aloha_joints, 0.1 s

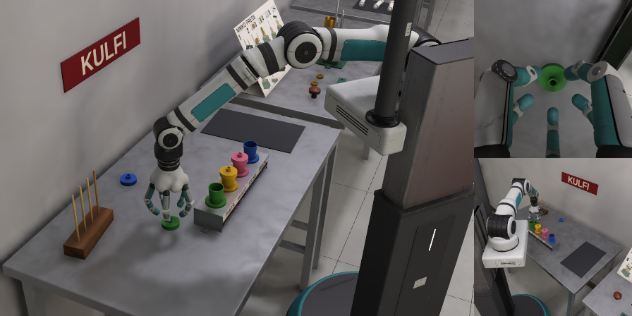R joints -80 75 53 0 52 -105, 180 687 58, 0 0 -100, -100 -9 0, 58, tips 0 -37 147, 35 -11 146, 22 30 146, -22 30 146, -35 -12 146. Torso joints 811. Base. Camera -1091 1148 1123, 74 -39 -55, -44 -90 4
[-1.396, 1.316, 0.916, 0.003, 0.911, -1.838, 0.37, 0.000, -0.037, 0.147, 0.035, -0.011, 0.146, 0.022, 0.030, 0.146, -0.022, 0.030, 0.146, -0.035, -0.012, 0.146, 0.811, 0.000, 0.000, 0.000]

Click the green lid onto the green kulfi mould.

[-1.394, 1.344, 0.898, 0.004, 0.900, -1.840, 0.37, 0.000, -0.037, 0.146, 0.035, -0.012, 0.146, 0.022, 0.030, 0.146, -0.022, 0.030, 0.146, -0.036, -0.012, 0.146, 0.811, 0.000, 0.000, 0.000]
